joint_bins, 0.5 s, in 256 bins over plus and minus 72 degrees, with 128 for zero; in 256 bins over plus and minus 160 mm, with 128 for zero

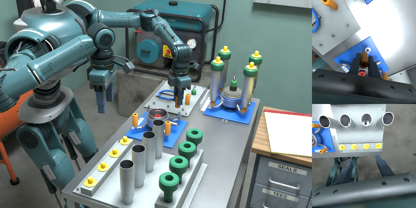R joints 111 78 -85 118 -74 110 -137, 347 -355 272, 1 0 -100, -2 -100 0, 62. L joints 94 9 -101 68 98 -82 92, 528 12 104, -1 0 -100, 54 -84 0, 21. Torso joints 453. Base. Camera 650 -1209 783, -15 86 -49, 98 18 2

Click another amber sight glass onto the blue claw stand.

128 128 128 128 128 128 128 143 127 124 128 121 128 128 125 0 128 128 128 128
